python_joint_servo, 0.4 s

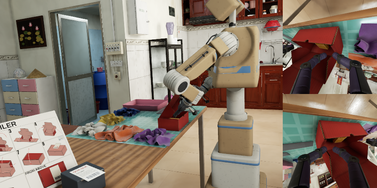R joints 55 40 -126 127 42 -55 -16, 328 -106 907, 61 44 -65, -29 90 33, 14, tips 0 -16 145, 0 15 147. L joints 54 41 -122 126 36 -53 -14, 330 102 907, 60 -46 -65, 32 89 -33, 15, tips 0 15 145, 0 -16 147. Torso joints 591. Base. Camera -151 1516 1287, 44 -88 -16, -90 -44 -7
right.servo_j([0.957, 0.691, -2.198, 2.212, 0.738, -0.953, -0.281])
right.gripper.move(0.014)
right.move_thumb(0.000, -0.016, 0.145)
right.move_index(0.000, 0.015, 0.147)
left.servo_j([0.940, 0.715, -2.135, 2.202, 0.629, -0.923, -0.243])
left.gripper.move(0.015)
left.move_thumb(0.000, 0.015, 0.145)
left.move_index(0.000, -0.016, 0.147)
torso.move(0.591)
base.move(0.000, 0.000, 0.000)

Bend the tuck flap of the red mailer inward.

right.servo_j([1.105, 0.987, -2.164, 2.305, 0.290, -0.718, 0.126])
right.gripper.move(0.032)
right.move_thumb(0.000, -0.025, 0.146)
right.move_index(0.000, 0.025, 0.147)
left.servo_j([1.153, 0.995, -2.138, 2.256, 0.156, -0.632, 0.033])
left.gripper.move(0.044)
left.move_thumb(0.000, 0.035, 0.146)
left.move_index(0.000, -0.036, 0.147)
